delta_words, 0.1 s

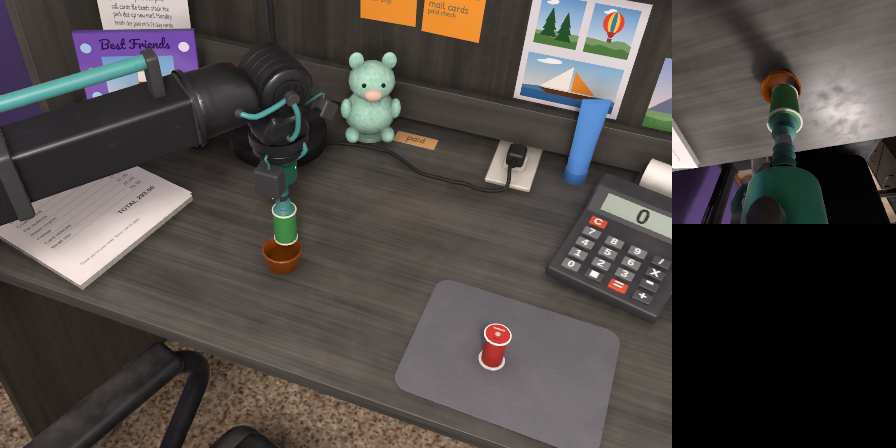R -66 638 696, 0 100 0, 93 0 -38, 0. Camera 738, 0 69 72, 100 0 0

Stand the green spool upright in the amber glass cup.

R left 5 down 8 tipaway 0
